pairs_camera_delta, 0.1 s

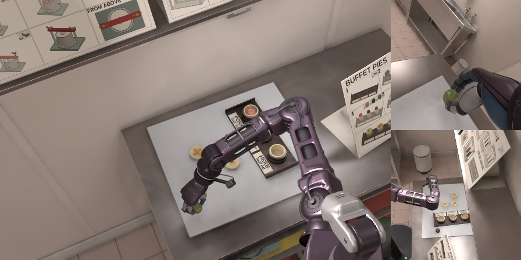R 4 240 1414, 9 56 83, -76 57 -30, 27, tips 13 19 105, 20 58 105, 5 59 105, -8 34 52, -18 34 47. Base. Camera 1374, -9 -56 -83

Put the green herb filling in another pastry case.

position x=+34 y=-40 z=-11 rotation rx=+0.6 ry=+4.2 rz=+6.3 grip=-15 thumb thumb_x=+0 thumb_y=+5 thumb_z=-1 index index_x=+0 index_y=-1 index_z=+0 middle middle_x=+0 middle_y=-3 middle_z=-1 ring ring_x=+0 ring_y=+0 ring_z=+0 little little_x=+1 little_y=+0 little_z=+0 | base forward=+0 left=+0 turn_left=+0.0
